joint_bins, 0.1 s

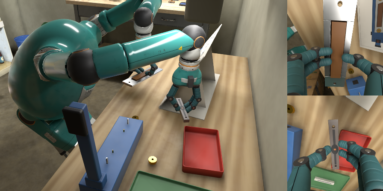R joints 137 74 -90 78 110 -98 16, 586 -291 132, -1 1 -100, 95 30 0, 13, tips 0 -16 145, 12 14 146, -12 14 147. L joints 149 37 -85 97 -62 86 62, 408 -69 120, 1 0 -100, 88 -47 1, 18, tips 0 22 130, 12 -14 133, -12 -14 131. Torso joints 325. Base. Camera 574 -941 588, -15 82 -55, 98 19 2

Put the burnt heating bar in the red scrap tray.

127 121 121 108 129 131 113 0 128 128 128 128 128 128 128 128 128 128 128 128 128 128 128 128 7 128 128 128 128 128 128 128 128 128 128 128 128 128
